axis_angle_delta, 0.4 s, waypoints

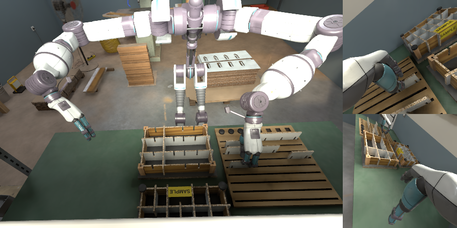R 624 -575 187, 0 0 -100, 66 75 0, 119, tips 21 -14 152, 30 130 154, 6 130 155. L 764 160 101, 5 0 -100, -100 1 -5, 14, tips 21 -41 154, 29 -75 155, 6 -75 155. Base. Camera 1139 -123 772, -70 -4 -71, 1 100 -6

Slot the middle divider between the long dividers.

right position: 0.0 0.0 0.0; rotation: 0.40 0.84 -0.37 0.4; thumb: 0.0 0.0 0.0; index: 0.0 0.0 0.0; middle: 0.0 0.0 0.0
left position: 0.1 -0.1 -2.7; rotation: 0.31 -0.06 -0.95 0.2; gripper: 1.2; thumb: 0.0 -0.3 0.0; index: 0.0 0.2 0.0; middle: 0.0 0.2 0.0
base: 0.0 0.0 0.0
